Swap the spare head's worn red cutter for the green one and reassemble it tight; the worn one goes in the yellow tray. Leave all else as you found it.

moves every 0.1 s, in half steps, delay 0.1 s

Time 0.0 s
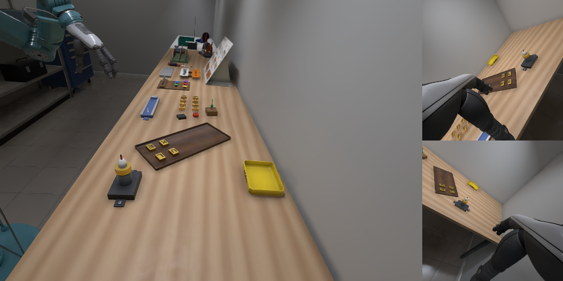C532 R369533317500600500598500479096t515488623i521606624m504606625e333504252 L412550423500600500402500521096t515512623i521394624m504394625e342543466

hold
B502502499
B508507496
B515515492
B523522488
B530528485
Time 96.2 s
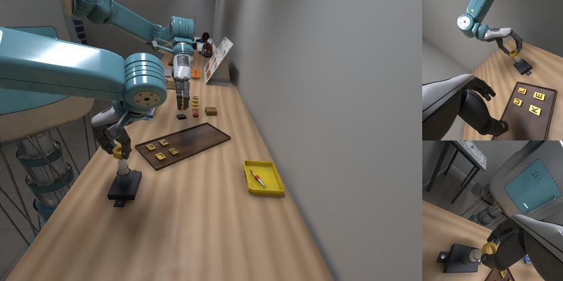C532 R454574353502599513409496542028t515525624i521565625m504570625e414513316 L482563410500600500474500596059t515490624i521416626m504416625e447531497

R500490498
Rt500512497i500496499
R500498500
Rt500510498i500497500m501492498
hold
hold
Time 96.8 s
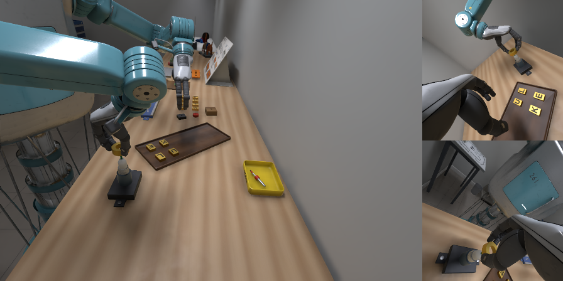C532 R454573353502599513409496542028t515525624i521565625m504570625e413511315 L482563410500600500474500596059t515490624i521416626m504416625e447531497

R500502500t500509498i500498499m500494498
R500506500501500498500t500507498
R500508502t500506499i500499500m500495499
R500510500501500498500i500499500m500494498
R500510502t500510498i500497499m500493498
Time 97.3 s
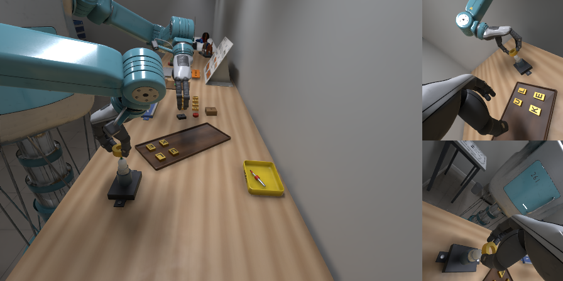C532 R454574353503599514409497542029t515524624i521566625m504570625e413512315 L482563410500600500474500596059t515490624i521416626m504416625e447531497

R500510500t500511498
R500510500
R500512500m501493498
R500512500
R500510500t500509498
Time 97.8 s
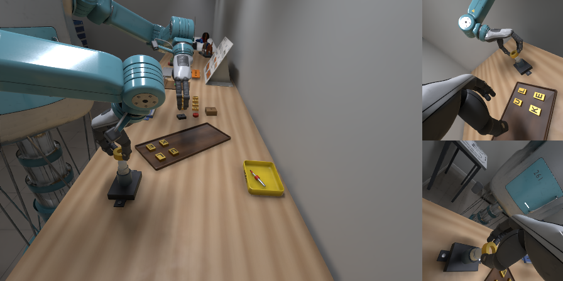C532 R454576353504599514409497542028t515524624i521565625m504570626e413513315 L482563410500600500474500596059t515490624i521416626m504416625e447531497

R500510500
R500510500i499498500
R500510500
R500510500
R500510500m500494498
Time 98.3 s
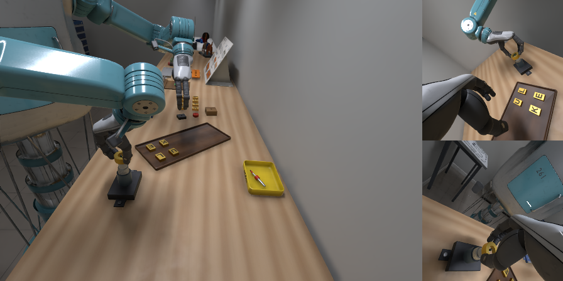C532 R454579353504599514409497542029t515524624i521566625m504570626e413515316 L482563410500600500474500596059t515490624i521416626m504416625e447531497

R500510500t500508498
R500510502t500507498
R500510502t500507499
R500512502t500508498m500493498
R500498502t500512498i500496499m500493498
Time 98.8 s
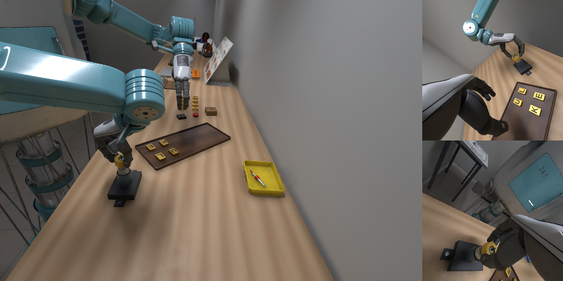C532 R454582353504599514409497542029t516524624i521566625m504570625e413516317 L482563410500600500474500596059t515490624i521416626m504416625e447531497

Rt499513497
R500496502
hold
hold
hold
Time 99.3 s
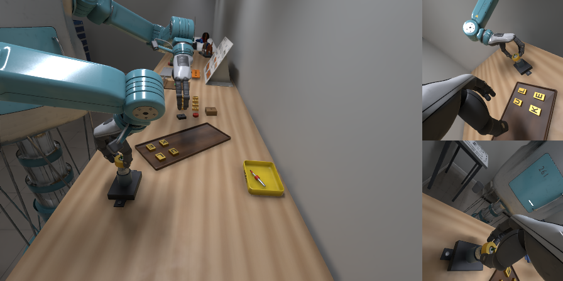C532 R454581353504599514409497542028t517524624i521565625m504570625e413516317 L482563410500600500474500596059t515490624i521416626m504416625e447531497

Rt498510498
R500496502t498509498i500497499
R500488502
R500482500t498509498i500498499m501494498
R500478500i500498500
R500476500t499510498m501493498
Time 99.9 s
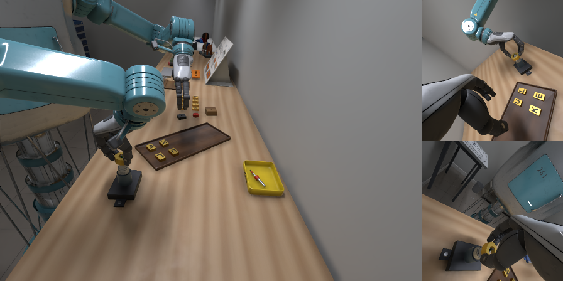C532 R454579353504599514409497542029t516524624i521565625m504570625e413515316 L482563410500600500474500596059t515490624i521416626m504416625e447531497

R500474500t500511498i500497500
R500476498t500510498
R500480500t500509498m500494498
R500488500t500508498i499498499
R500494500t500506499i499499500m500495499
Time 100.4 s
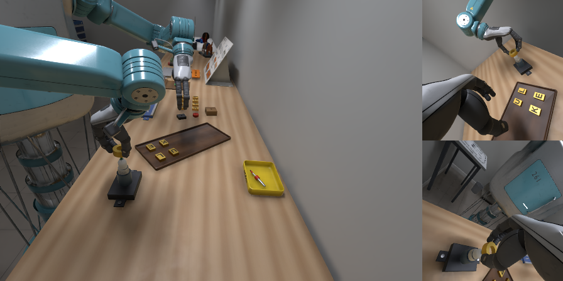C532 R454573353504599514409497542029t515524624i522565626m505570626e413512314 L482563410500600500474500596059t515490624i521416626m504416625e447531497

hold
R500498500t500507499m500494498
Ri500498499m500495498
Rt500506499
Rt500505499i500499499m500496499
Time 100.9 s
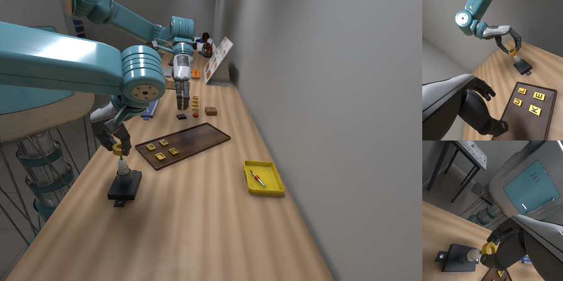C532 R454573353504599514409497542029t515524624i521566626m504570626e413512314 L482563410500600500474500596059t515490624i521416626m504416625e447531497

Rt500506499m500495499
Rt500509498i500498499m500494498
Rt500511498i500497500
R500502498501500498500
R499506494505500495500t500511498i500496500m501493498
